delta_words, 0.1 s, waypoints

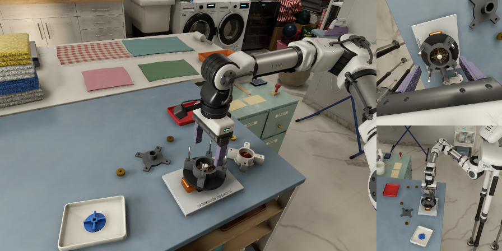R 84 438 485, 0 100 -1, -50 1 87, 88. Base. Camera 582, 4 60 80, 100 -7 0

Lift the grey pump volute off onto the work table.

R down 60 tipaway 0 B500500500
